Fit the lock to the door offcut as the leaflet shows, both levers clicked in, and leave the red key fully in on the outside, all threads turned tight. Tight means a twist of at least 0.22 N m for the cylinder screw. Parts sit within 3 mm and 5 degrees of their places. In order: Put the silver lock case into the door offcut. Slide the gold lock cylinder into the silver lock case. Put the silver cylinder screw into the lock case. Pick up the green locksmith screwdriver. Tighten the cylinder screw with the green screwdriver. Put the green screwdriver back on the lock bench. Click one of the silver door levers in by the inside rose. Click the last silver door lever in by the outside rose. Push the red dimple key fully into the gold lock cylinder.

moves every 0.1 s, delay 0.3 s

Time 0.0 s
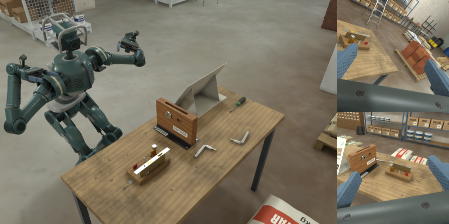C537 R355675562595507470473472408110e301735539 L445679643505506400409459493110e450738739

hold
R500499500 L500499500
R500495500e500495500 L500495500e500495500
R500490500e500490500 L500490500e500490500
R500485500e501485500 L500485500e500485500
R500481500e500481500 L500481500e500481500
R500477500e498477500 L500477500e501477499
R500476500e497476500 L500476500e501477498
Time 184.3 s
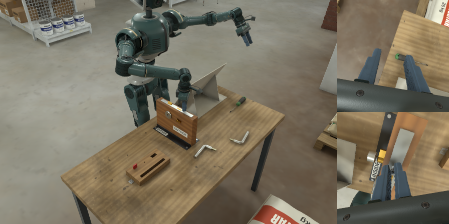C537 R528724562503600502477503403008e453655556 L639682682547582467441501419039e583668763

R501500500
hold
R501500499
R502501499
R503501499
R503501500
R504501501
R503501502
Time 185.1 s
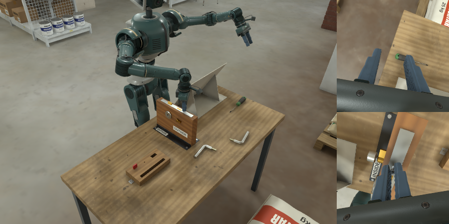C537 R528724562503600502477503403008e453655556 L639682682547582467441501419039e583668763

hold
R501500503
R500500502
hold
R499500500
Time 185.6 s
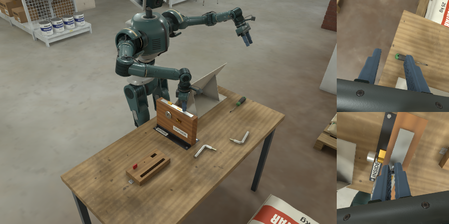C537 R528724562503600502477503403008e453655556 L639682682547582467441501419039e583668763

R500500499
R501501498
R502501498
R503501498
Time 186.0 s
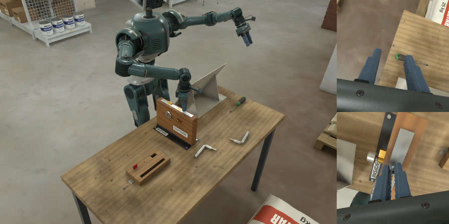C537 R528724562504600502478503403008e452655556 L639682682547582467441501419039e583668763

R504501499
R505501501
R505500501
R505499500
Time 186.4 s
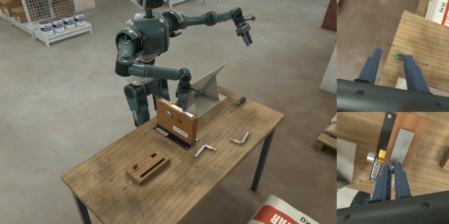C537 R528724562503600503478503403008e453655556 L639682682547582467441501419039e583668763

R505499499500499498500
hold
hold
hold
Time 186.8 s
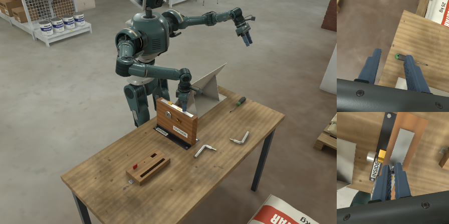C537 R528724562502600502477503403008e453655556 L639682682547582467441501419039e583668762

hold
hold
hold
R505501500
R505502500
R501500500500500500500
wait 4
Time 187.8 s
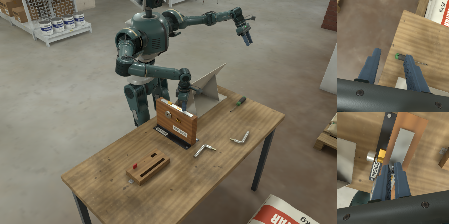C537 R528724562502600503478503402008e453655556 L639682682547582467441501419039e583668763

hold
hold
R501499500
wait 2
R500500500500500500500
R499501500500499501500
R498502501
R498503501
hold
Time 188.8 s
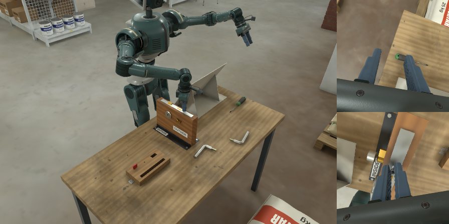C537 R528724562502600503478503402008e453655556 L639682682547582467441501419039e583668763

R499501501
R499501501
hold
R498502500
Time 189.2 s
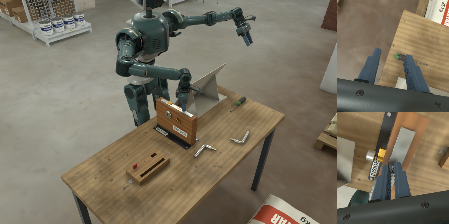C537 R528725563501600502479503402008e453656556 L639682682547582467441501419039e583668763

hold
R499501499
R500501498
R501501498
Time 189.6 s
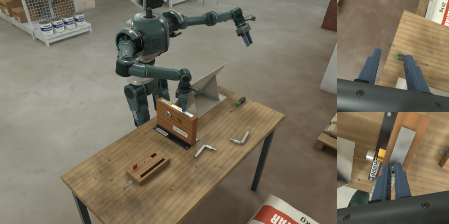C537 R527725563501600502479503402008e453656556 L639682682547582467441501419039e583668763

R502501499
R502501501
R502501502
R501501502
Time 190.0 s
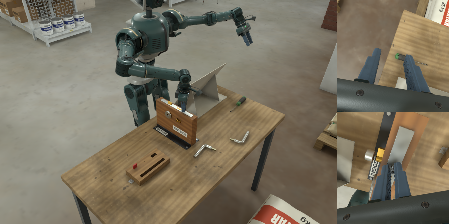C537 R527726562501600503479503402008e453656556 L639682682547582467441501419039e583668763

R499501503501500500500
hold
R498501502
R498501500
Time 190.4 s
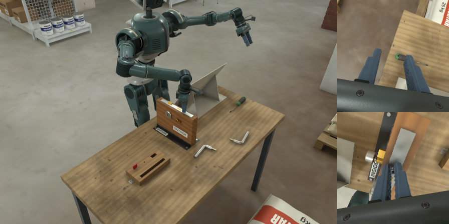C537 R528726563501600502479503402008e454656556 L639682682547582467441501419039e583668763

R497501499
R498501498
R500501497
R502500497
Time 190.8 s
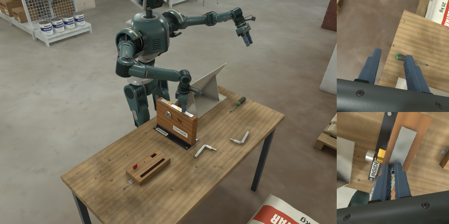C537 R527727563501600503479503402008e453656556 L639682682547582467441501419039e583668763

R503500498
R504501501
R504501502
R502501503
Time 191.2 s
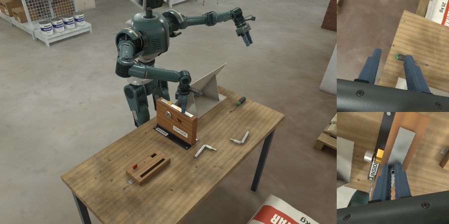C537 R527727562501600504479504402008e453657556 L639682682547582467441501419039e583668763

R500501504
R498501504
R496500504
R496500502
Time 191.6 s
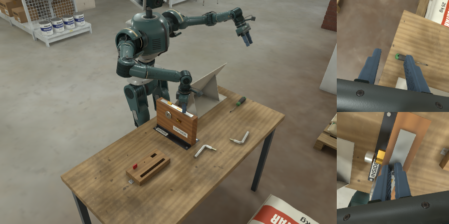C537 R528727562501600503479503402008e454657556 L639682682547582467441501419039e583668762

R497501499
R499501498500500500500
R503500498499501500500
R505500499499501499500
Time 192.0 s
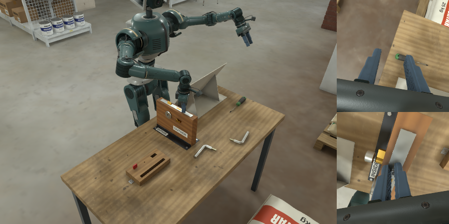C537 R527727563501600503479503402008e453657556 L639682682547582467441501419039e583668763

hold
hold
R501500500500500500518
hold
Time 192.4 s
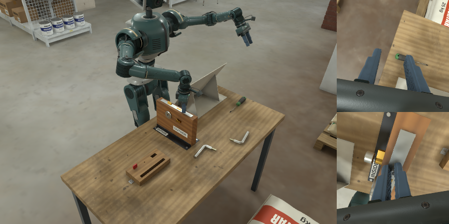C537 R528727562502600502478503402008e454657556 L639682682547582467441501419039e583668763

hold
hold
hold
hold
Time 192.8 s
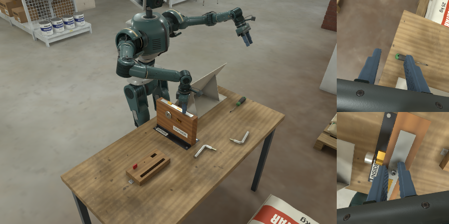C537 R528727562502600502478503402026e454657556 L639682682547582467441501419039e583668763

R499487500
R498473499500499501500
R498459495500499500500
R499453490500500498500
R500449481499500494500
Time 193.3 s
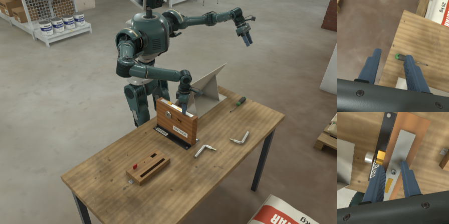C537 R528723562502600502478503402026e453655556 L639682682547582467441501419039e583668763

R501448474497500489500
R501449468496500484500
R501451465495499481500e470492503
R502451463494499479500
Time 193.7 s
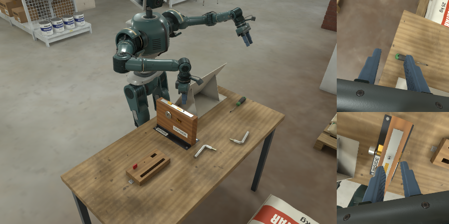C537 R527703556508600501479503402026e446649557 L639682682547582467441501419039e583668763

R502452463494499479500
R501456467495499481500
R501462473497500485500
R501471481498500490500
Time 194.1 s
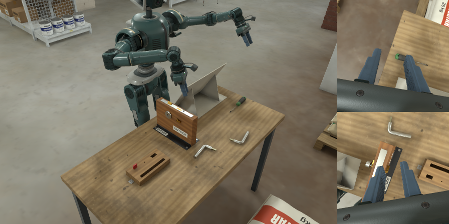C537 R528681541537593494481501402026e435647558 L639682682547582467441501419039e583668763

R501480487498500494500
R501490494
R500498498
hold
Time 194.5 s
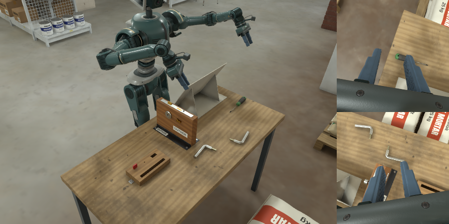C537 R528666531554584491482501402026e432647559 L639682682547582467441501419039e583668763

hold
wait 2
B500502498
B501508492
B503516484
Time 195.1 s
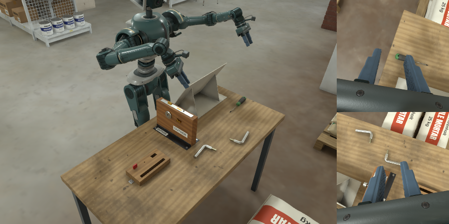C537 R528665530555583490482500402026e432647559 L639682682547582467441501419039e583668763

B504524477
B505529472
B505530471
B505527473
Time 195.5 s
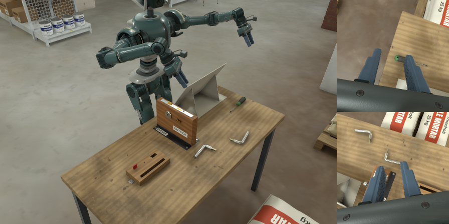C537 R526665532555583488478500403026e431647565 L643682679546582465438501422039e590668762

B504523477
B502516483
B501508491
B501505498
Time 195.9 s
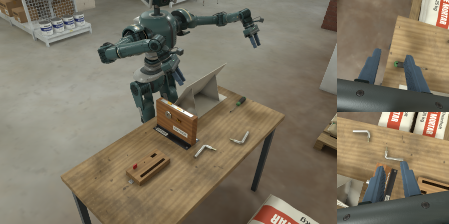C537 R522665537553583483470500405026e430647577 L651682674542582461432501427039e605668760

R499500499 B503509501
B505517501
B507525500
B507529500
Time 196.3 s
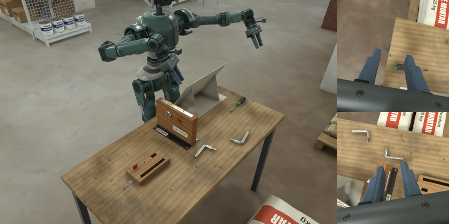C537 R522665538553583482468500405026e431647580 L653682673542582461431501428039e609668761

B507528500
B506524500
B505518500
B502509500
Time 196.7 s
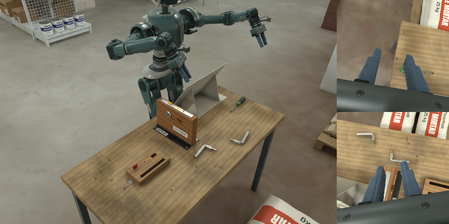C537 R533664544553583482468500405026e441647586 L664682680542582460431501428039e619668767

hold
hold
hold
hold
